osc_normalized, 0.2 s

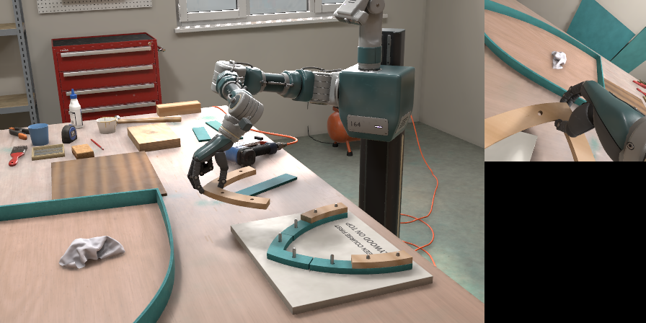R 688 -189 127, 11 7 -99, 66 -75 2, 33, tips 16 23 125, 24 70 125, 6 71 125, -10 43 56, -22 42 51. Base. Camera 1848 657 684, -80 -51 -32, -53 85 -4

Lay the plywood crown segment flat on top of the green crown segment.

[0.086, 0.285, 0.009, -0.001, -0.016, 0.043, 0.62, 0.000, 0.000, 0.000, 0.000, 0.000, 0.000, 0.000, 0.000, 0.000, 0.000, 0.000, 0.000, 0.000, 0.000, 0.000, 0.000, 0.000, 0.000]
